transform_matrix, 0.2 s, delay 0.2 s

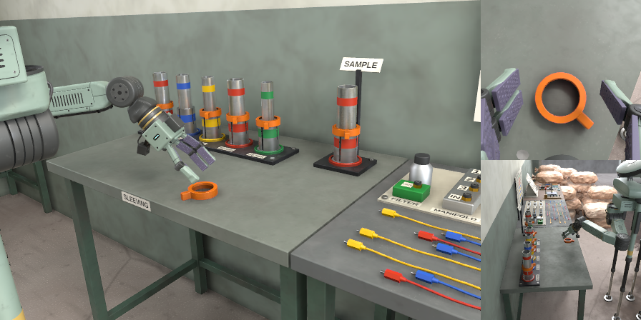R 589 -58 51, 30 -58 -75, -89 -46 0, 87. Base. Camera -59 -757 412, 71 62 -34, 65 -76 -5
matrix: 0.344 -0.889 0.301 0.589 -0.671 -0.457 -0.584 -0.058 0.657 -0.001 -0.754 0.051; gripper: 0.087
base: 0.000 0.000 0.000

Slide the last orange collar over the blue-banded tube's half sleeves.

matrix: 0.337 -0.894 0.294 0.589 -0.675 -0.448 -0.586 -0.058 0.656 -0.001 -0.755 0.037
